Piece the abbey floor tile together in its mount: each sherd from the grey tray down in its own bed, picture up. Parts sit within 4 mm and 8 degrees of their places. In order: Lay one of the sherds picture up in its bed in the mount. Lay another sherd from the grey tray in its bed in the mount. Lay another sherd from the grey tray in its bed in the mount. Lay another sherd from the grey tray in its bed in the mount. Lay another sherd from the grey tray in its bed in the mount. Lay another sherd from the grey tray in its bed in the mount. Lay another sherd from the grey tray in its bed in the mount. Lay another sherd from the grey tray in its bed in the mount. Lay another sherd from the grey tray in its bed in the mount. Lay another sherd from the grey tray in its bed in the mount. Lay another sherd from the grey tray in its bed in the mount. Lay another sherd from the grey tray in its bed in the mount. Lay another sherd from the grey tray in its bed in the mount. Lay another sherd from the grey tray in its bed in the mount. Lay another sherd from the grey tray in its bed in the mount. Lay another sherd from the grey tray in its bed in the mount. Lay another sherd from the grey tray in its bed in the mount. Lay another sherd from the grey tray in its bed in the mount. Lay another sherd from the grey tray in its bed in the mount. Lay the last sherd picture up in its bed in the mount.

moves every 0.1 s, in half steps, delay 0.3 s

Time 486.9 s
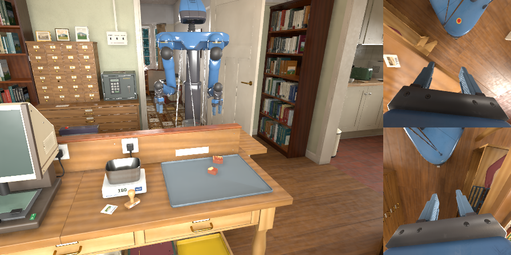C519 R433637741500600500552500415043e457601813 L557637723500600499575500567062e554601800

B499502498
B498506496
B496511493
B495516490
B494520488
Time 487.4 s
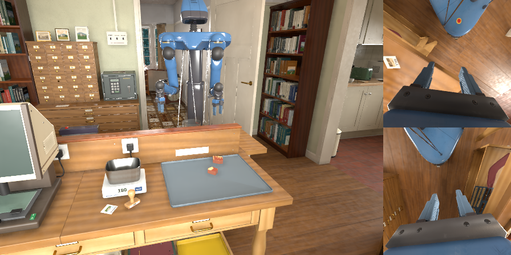C519 R433638744500600500550500413043e460601816 L557637723500600500576500565062e556601800

B493523486
B492525484
B492528481
B491532479
B490536477
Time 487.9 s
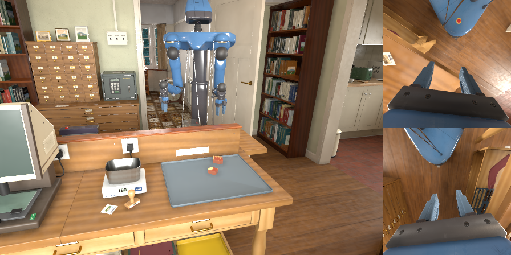C519 R442637749500600500546500411043e470601819 L564637722500600499579500561062e566601799

B489538475
B488540473
B487543472
B487545471
B487547469
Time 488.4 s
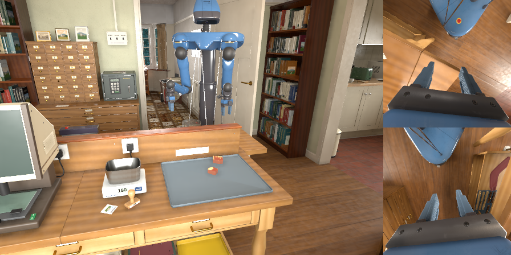C519 R457637756500600500538500408043e490601824 L577637719500600499584500554062e584601796

B486548468
B486550468
B486550467
B485551467
B485551466
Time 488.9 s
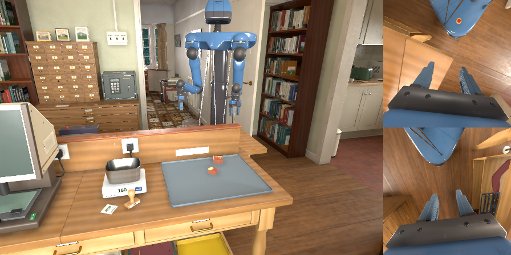C519 R479637765500600500527500404043e519601828 L593637714500600499590500544062e609601790

B485552466
B486551467
B486551467
B486550468
B486548468
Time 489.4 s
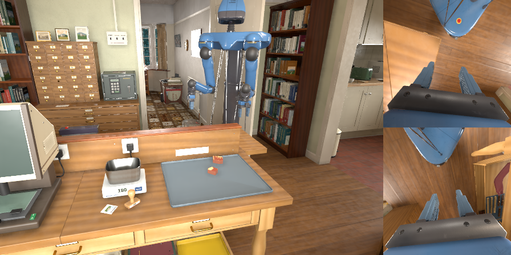C519 R504637771500600500515500401043e552601828 L611637706500600499595500532062e636601779

B486546469
B487545470
B488543472
B488541474
B488539475
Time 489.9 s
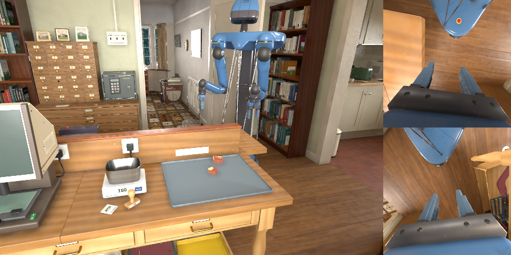C519 R529637774500600500502500400043e583601825 L627637696500600499598500520062e661601765

B489536476
B491532478
B492529481
B492526483
B493523485
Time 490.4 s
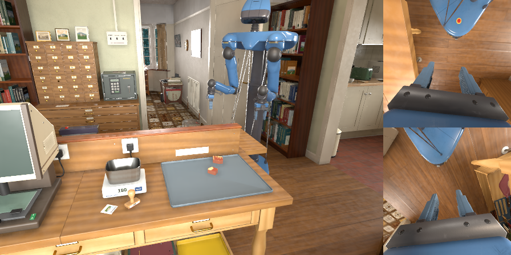C519 R548637774500600500493500400043e608601819 L638637687500600499599500510062e680601752

B494519488
B495515490
B496511493
B498507495
B499504498
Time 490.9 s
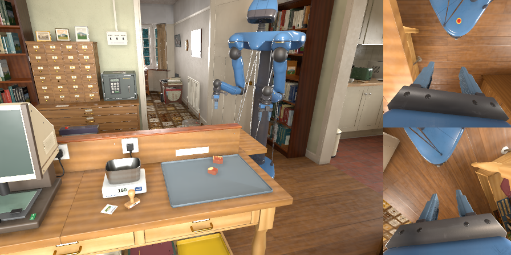C519 R560637773500600500487500401043e623601814 L645637681500600500600500505062e690601742

B500504498
B502511494
B503522489
B504533484
B506542481
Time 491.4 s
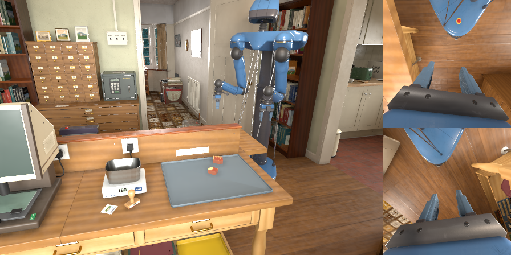C519 R562637772500600500485500401043e628601812 L646637679500600499600500503062e693601740

B507549477
B508553475
B509556473
B509557472
B509556472
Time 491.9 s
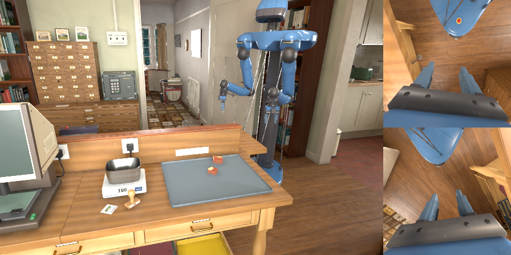C519 R575637760500600500478500402043e641601798 L651637661500600499600500496062e702601721

B508553474
B507549476
B506542479
B505535483
B504526487
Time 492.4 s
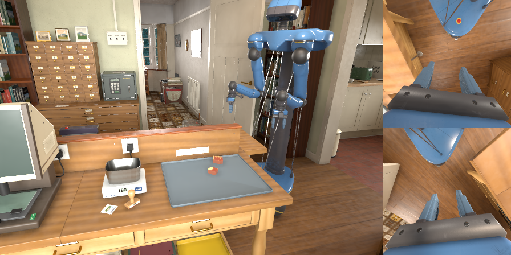C519 R590637742500600500468500405043e660601772 L656638636500600500599500486062e713601690

B502515492
B501506497
B501504498
B501509496
B502518493
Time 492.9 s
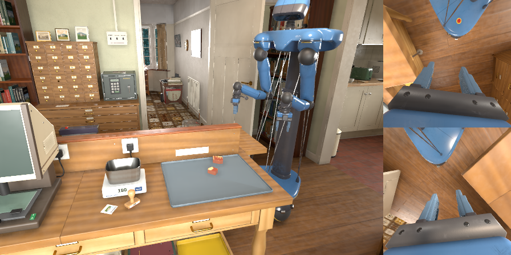C519 R597637733500600501463501407043e670601758 L658638623500600500598500480062e717601672

B503526491
B505533488
B506538486
B506543483
B507547481
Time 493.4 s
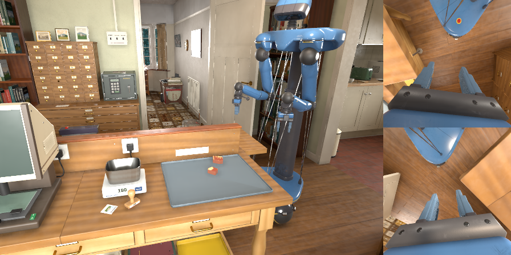C519 R601637728500600500461500408043e673601751 L658637617500600499598500478062e719601665

B508551480
L501500497 B508555479
B509559477
B509561476
B510562476
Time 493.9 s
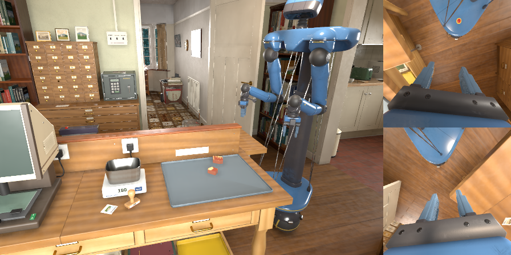C519 R610637709500600500455500411043e684601729 L660637594500600499596500471062e724601640

B510563475
B510563475
B509562476
B509560477
B509558477
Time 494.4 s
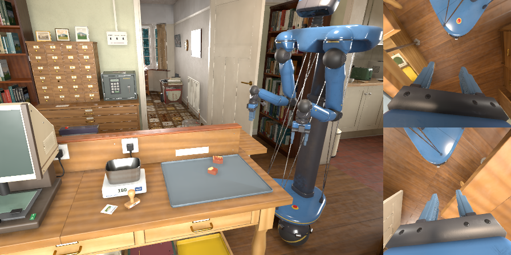C519 R622637683500600500447500415043e696601697 L661637564500600499593500463062e728601604

B508555478
B508551480
B507547482
B506542484
B505536486
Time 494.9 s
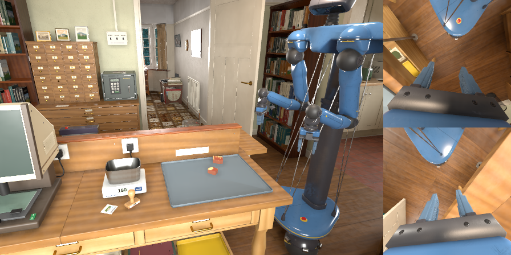C519 R630637658500600500440500420043e706601664 L659637536500600500589500455062e729601569

B504529488
B503523491
B502517494
B502510496
B502504497
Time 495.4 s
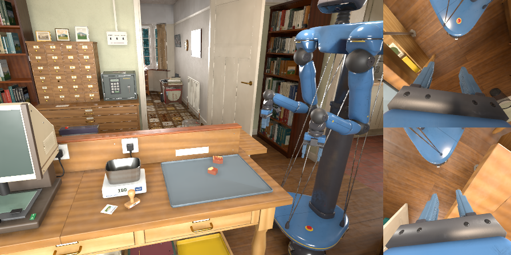C519 R635637641500600501435501424043e711601640 L656638517500600500586500450062e728601544

B507507494
B516517487
B526529479
B533536474
B537540471
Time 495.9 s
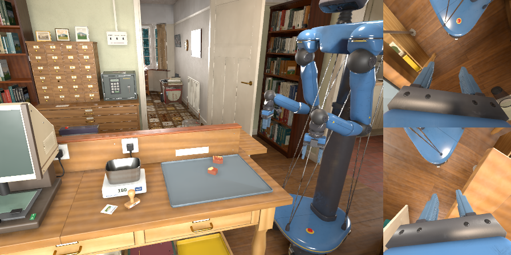C519 R634637639500600500434500425043e711601636 L653637515499600499585500448062e727601540

B537539471
B533535474
B525526479
B516516486
B506506494
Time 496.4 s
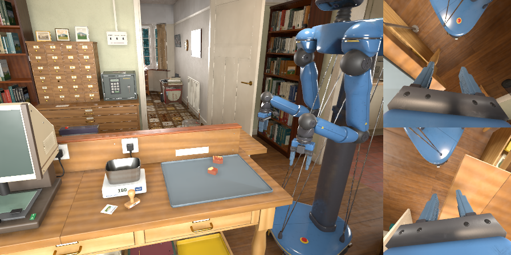C519 R623637622500600501426501432043e701601615 L629638497500600500580500439062e707601517

hold
hold
hold
hold
hold
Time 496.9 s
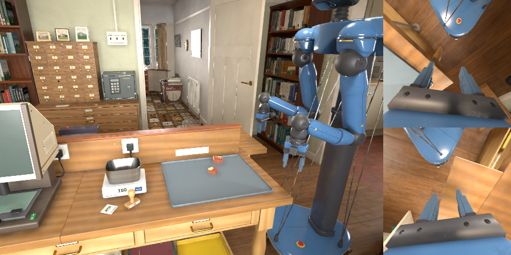C519 R620637619500600500424500435043e696601606 L622637494500600500578500437062e697601509

hold
hold
hold
hold
R495498491499500503527
